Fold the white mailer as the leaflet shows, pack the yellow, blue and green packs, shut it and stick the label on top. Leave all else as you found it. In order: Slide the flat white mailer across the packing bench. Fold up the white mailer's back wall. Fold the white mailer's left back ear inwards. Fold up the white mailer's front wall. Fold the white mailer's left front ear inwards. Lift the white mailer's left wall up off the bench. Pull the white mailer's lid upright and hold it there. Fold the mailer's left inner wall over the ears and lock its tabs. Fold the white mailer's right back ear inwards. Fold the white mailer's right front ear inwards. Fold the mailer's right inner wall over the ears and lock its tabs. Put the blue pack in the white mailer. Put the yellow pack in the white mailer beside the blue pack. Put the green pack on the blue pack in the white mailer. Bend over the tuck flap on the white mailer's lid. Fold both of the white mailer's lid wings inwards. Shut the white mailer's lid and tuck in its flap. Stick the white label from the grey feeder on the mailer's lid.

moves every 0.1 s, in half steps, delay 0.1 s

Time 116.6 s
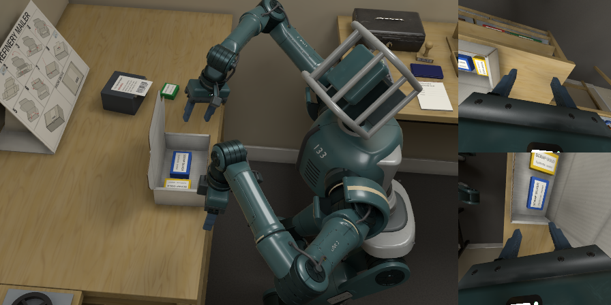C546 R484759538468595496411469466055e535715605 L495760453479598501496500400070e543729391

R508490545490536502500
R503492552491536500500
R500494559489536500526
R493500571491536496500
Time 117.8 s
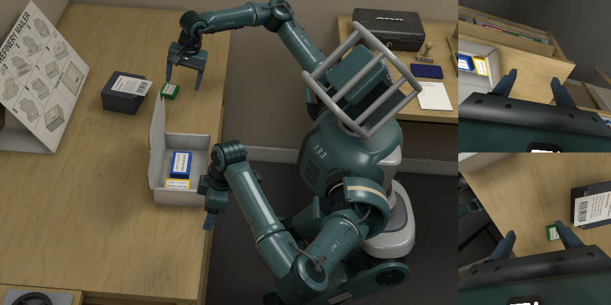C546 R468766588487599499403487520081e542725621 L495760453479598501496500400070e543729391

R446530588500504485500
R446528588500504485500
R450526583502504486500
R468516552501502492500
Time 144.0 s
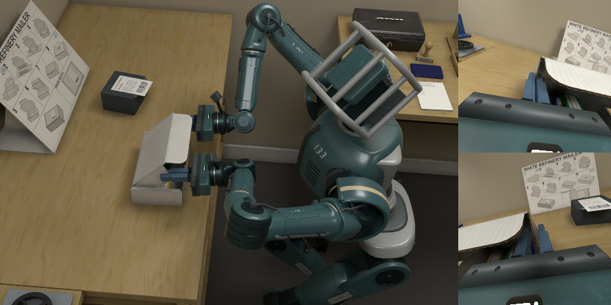C546 R466767539401511503504501600016e531709592 L463766490401510502502499600002e517727421

R562468512502496481500e561460545
R542454519500494470500e587464576
R533448519500492465500e590486594
R524452510502488466500e571510586
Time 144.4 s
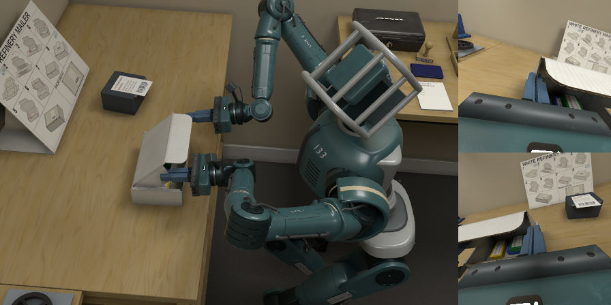C546 R478760542403526501501500600000e546703605 L463766490401510502502498600002e517727421

R505454493501486468500e546512555
R481462470501486472500
R457474444503486479500
R440486428502488486500
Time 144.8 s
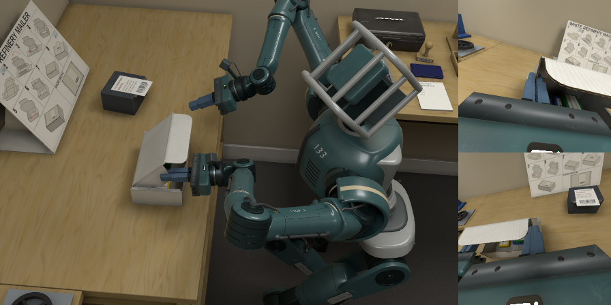C546 R478750539411546492491500600000e550703609 L463766490401510502502499600002e517727421

R432492422500488489500e450490434
R434500421501490492500e450494430
R446516419502492496500e448502425
R462532428501496498500e453508433
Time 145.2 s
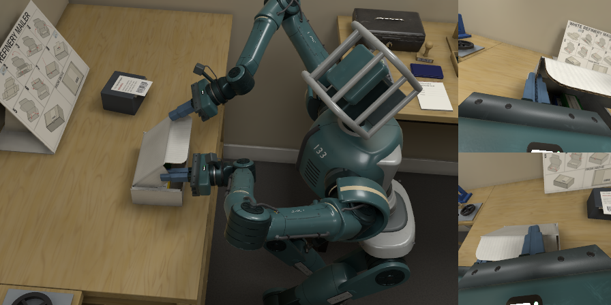C546 R464749523416553486483500599000e539702594 L463766490401510502502499600002e517727421

R485536459
R504530486
R507516499
hold
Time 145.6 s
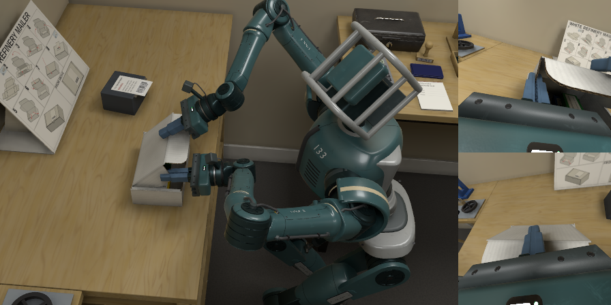C546 R462755515416553485482500598000e535703589 L463766490401510502502499600002e517727421

hold
L497502497501498498514
hold
L498502499
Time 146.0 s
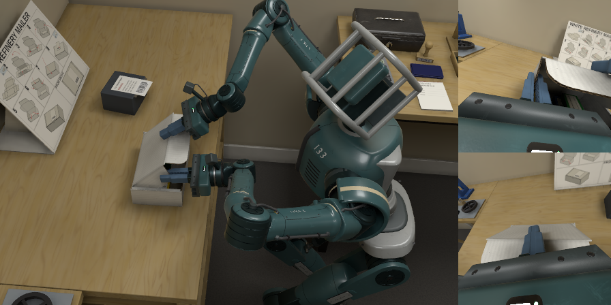C546 R462756515416553485482500598000e535703589 L463766489401510502501498600015e517727421

hold
L515498500498500499540
L552494497497502497540
L569492491497508492540e520480478
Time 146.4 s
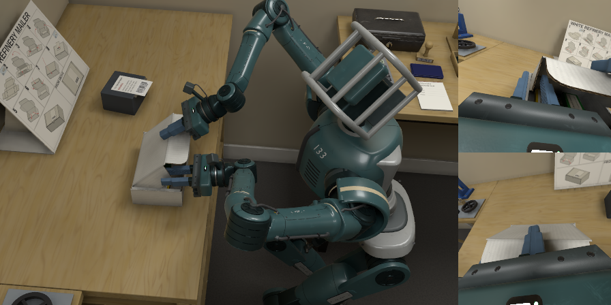C546 R462756515416553485482500598000e535703589 L467766489401511502502499600034e518727420

L542494484495514482540
L509498475492518474540
L492500473491520470533
L492500474490522469500
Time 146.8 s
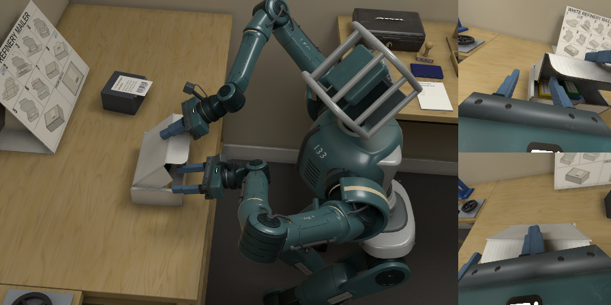C546 R462756515416553485482500598000e535704589 L472765484405528512514503599070e528724407

L493498475491522470500e563492442
L493498475491522470500
L493500475491522470500
L491500476493522471500
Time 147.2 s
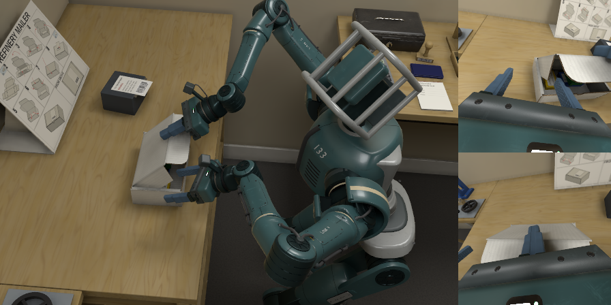C546 R462756515416553485482500598000e535703589 L471765479416549524530505595085e540723396

L489502480498524471500
L485504485504524471500
L480506491511524474500e513510486
L477510498519522478500e502516490
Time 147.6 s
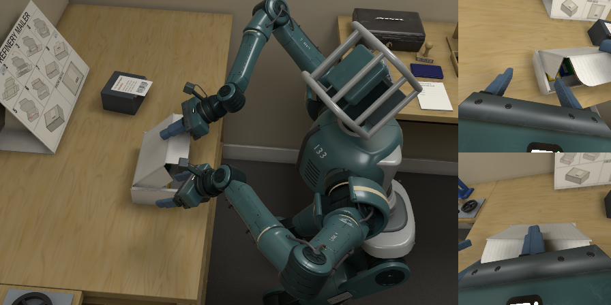C546 R462756515416553485482500598000e535703589 L467766476433564538546495589085e545724392

L474510504524520480500
L473510508528518482500
L473510508527518483500
L473510508527518483500
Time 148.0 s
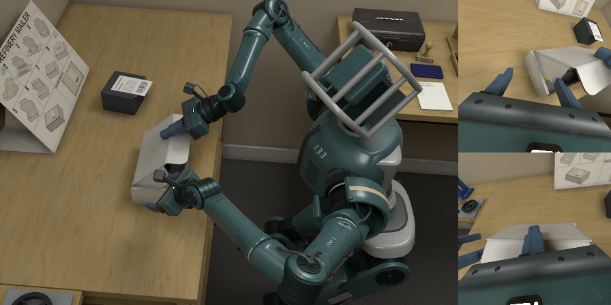C546 R462756515416553485482500598000e535703589 L462768477448563558555473579085e542731390

L473510508528518482500
L473510508530518482500
L473508508529518484500
L473508506529518484500
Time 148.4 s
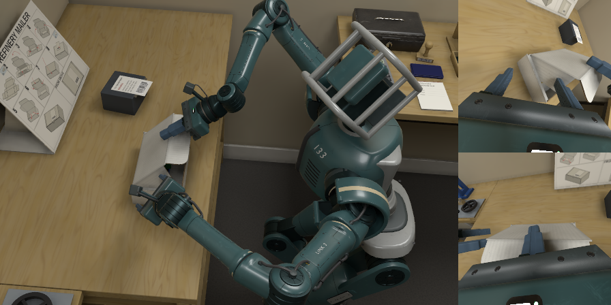C546 R462756515416553485482500598000e535703589 L456770478463556574559453565085e537739391

L473506506527518483500
L473506506527518483500
L471506507530516482500
L472508505530516482500
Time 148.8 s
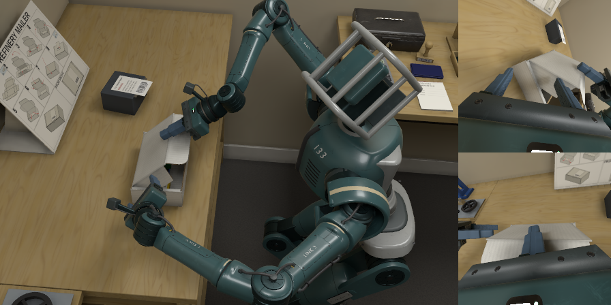C546 R462756515416553485482500598000e535703589 L450771479482541589559432543085e527751397

L472506505527518483500
L472506503527518483500
L472506503530516482500
L475506502524514485500
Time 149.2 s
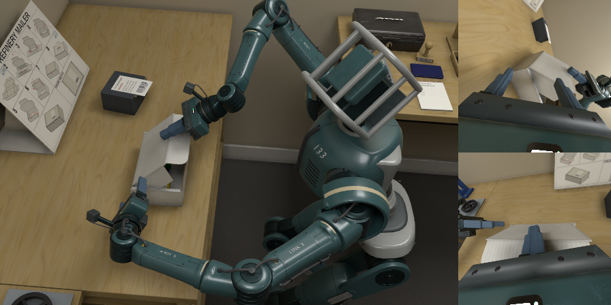C546 R462756515416553485482500598000e535703589 L444772480499523597553418520085e518759408

L486504502512508492500
hold
hold
hold
L501500527500500500500
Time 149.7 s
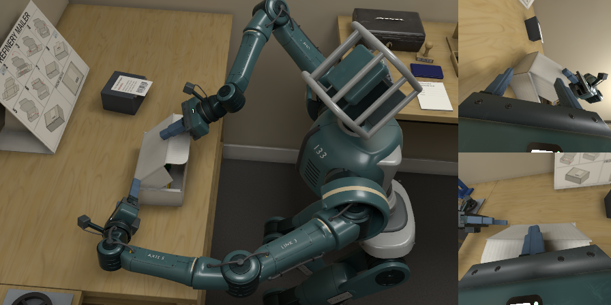C546 R462756515416553485482500598000e535704589 L442773481503518598551415514085e515761413

L505500553
L507500569
L507500564e489494515
L506500566
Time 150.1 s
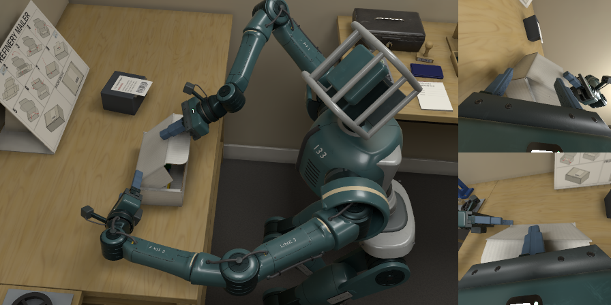C546 R462756515416553485482500598000e535703589 L443773491503518598551415514085e513761416

L508500560
L515502541501500503500
R503498499 L522502520501502507500
R516484489500496500500 L515500505
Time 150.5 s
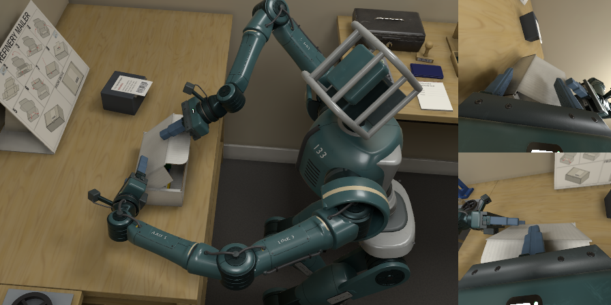C546 R462756515416553485482500598000e535703589 L445773502503517598552415513085e513761417

R531470479499492502500
R541478472498488504500
R543496467498484504500
R542508464499482502500e504496500
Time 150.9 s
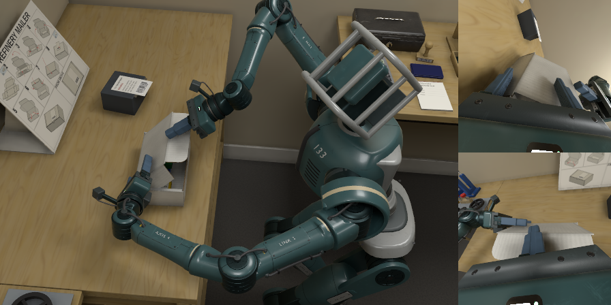C546 R468752510417551479476500597000e538702590 L447773502504517598554417513085e513761416

R540514465499482502500e503496497
R528522477499488502500 L503498499500500504500
R515528491 L504496500500500509500
R507532499 L504494500499502513500
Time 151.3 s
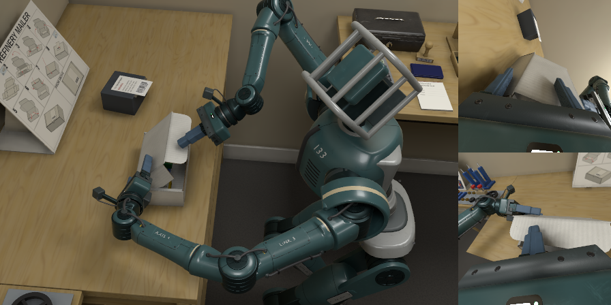C546 R475755505418550471466500594000e537702589 L448773502503517598556418512085e514761415

R507534499 L504494500499502513500
R504536500 L504496500501502513500
R503536499 L504502500502502514500
R498534499 L504502500500502515500
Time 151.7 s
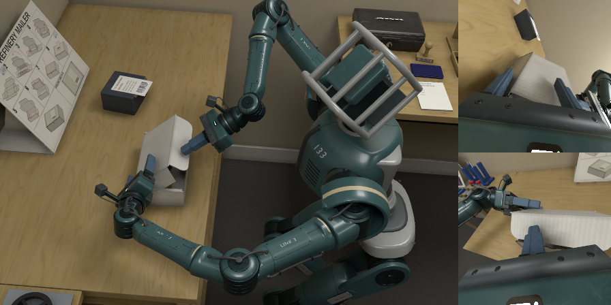C546 R477762505418550471466500594000e534705588 L449772502503517598564424511085e514762414

R494534499e484512491 L504504500499502513500
R487534494 L503502499500502511500
R483530490 L503504499500502509500
R480528485 L502504501499502506500
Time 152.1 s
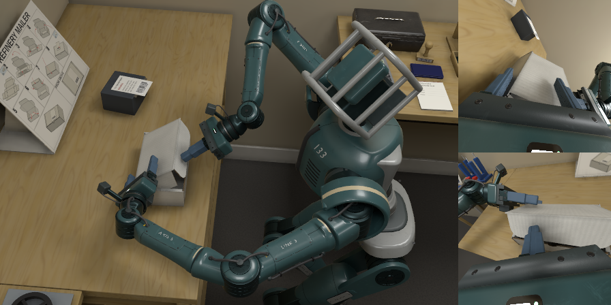C546 R476768504418550471466500594000e530707586 L449772502503518598571430511086e515762414

R479528484 L505504502499502506500
R482526486 L509506504499504513500
R490522493 L512508503499506522500
R499518497 L514510504499506528500
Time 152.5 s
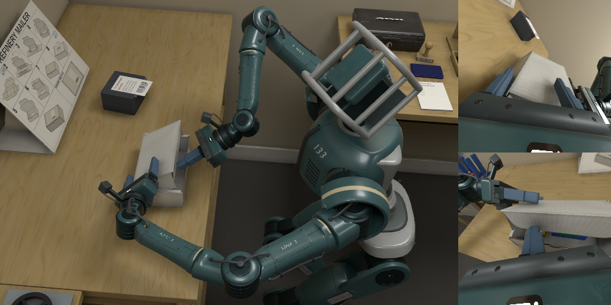C546 R474773502419550471466500594000e527711584 L450773502503519598577437510085e515763413

R510512498e498500495 L514512504496506529500
R527500499e507490494 L512514503497506523500
R543484497e514480498 L511514500496506518500
R549472498e520476500 L511516500496506518500
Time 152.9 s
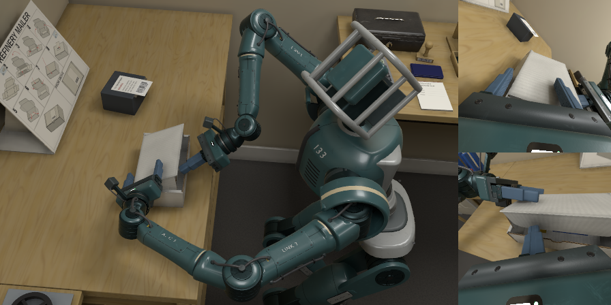C546 R478775501419551471466500594000e528709583 L451774502502520598587452508085e516764412

R549468498e524474500 L508514501496506520500
R542462499e527470503 L508512501497506523500
R536456498e530470507 L509514500496506524500
R529448500e533470510 L509518500497508527500
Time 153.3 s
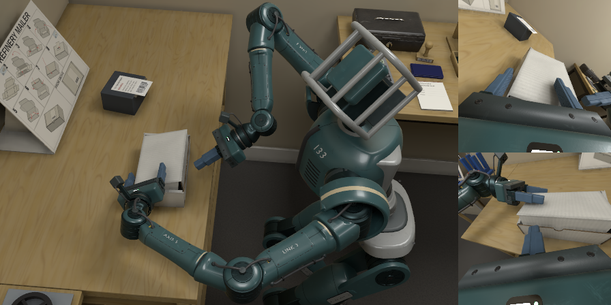C546 R488768501419550470466500594000e533703583 L453776502503522598594465505085e517765411

R522448499e532474512 L505520498498508525500
R512466499 L503516499497504516500
hold
hold
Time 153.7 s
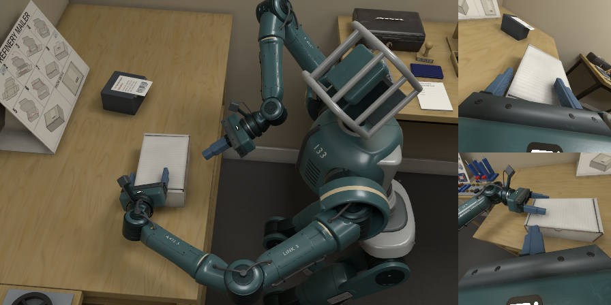C546 R492760501419550470466500594000e537700585 L454778502503523597598478502085e517766411

hold
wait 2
R486504546518498499500 L490476498497502501500
R472506593533498499500e533498563 L483448495497502503460e489462510
R466506616538498499500e542500573 L495438482490500509460
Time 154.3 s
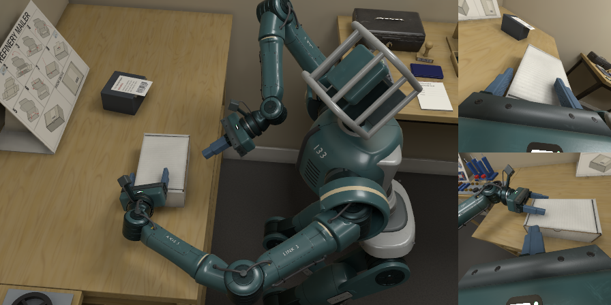C546 R490760504419552473466496594000e538700587 L453777502503524597598478502085e517765411

R470508613538498497500e540504568 L514452464484500512460
R469508611538500497500e538508563 L524462451480498515500
R468506613538500497500 L527466453479500517500
R468504613538500497500e523530562 L532468453478498516500
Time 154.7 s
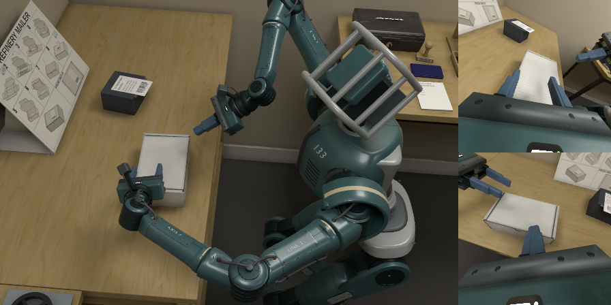C546 R483761528420558487464471589000e547701602 L454766495500534594599487504054e519755406

R467504610540498498500e514540563 L536470453478498514460
R465506598540498498500e507538549 L543470453478494510460
R466506588540500498528e501534533 L548472456475492507500
R465506574540500498500e496522518 L552472457476490505500
